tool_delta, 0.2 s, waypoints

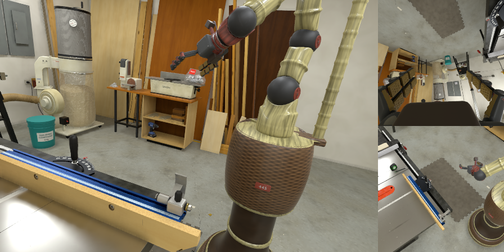R -5 40 840, -53 58 62, -78 -5 -62, 132. Camera 1277, 3 30 95, 99 -11 0

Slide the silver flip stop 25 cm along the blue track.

R512502500500504501500
